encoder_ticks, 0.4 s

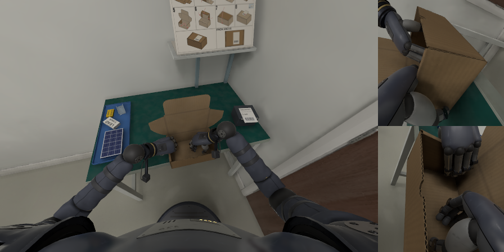R joints 18 20 -33 109 45 -83 -29, 429 -53 768, -2 -5 -100, 32 95 -6, 30, tips 14 24 125, 21 70 125, 4 69 125, -12 70 122, -28 72 109. L joints 2 34 -31 122 35 -51 -47, 440 102 774, 53 2 -85, -19 98 -9, 9, tips 13 -34 123, 20 -59 124, 4 -57 125, -12 -58 121, -27 -66 109. Torso joints 663. Base. Head 0 52. Camera 122 -1 1368, 62 0 -79, 0 -100 0
2253,2272,1675,3287,2564,1106,1713,30,14,24,125,21,70,125,4,69,125,-12,70,122,-28,72,109,2075,2439,1694,3434,2451,1465,1514,9,13,-34,123,20,-59,124,4,-57,125,-12,-58,121,-27,-66,109,663,0,0,2048,2048,2640

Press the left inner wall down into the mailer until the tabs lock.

2252,2272,1669,3279,2560,1104,1710,32,15,24,125,22,73,126,4,69,125,-12,70,122,-28,72,109,2070,2444,1702,3449,2445,1472,1502,18,13,-30,122,20,-65,124,4,-61,124,-12,-63,121,-27,-71,109,662,0,0,2048,2049,2638
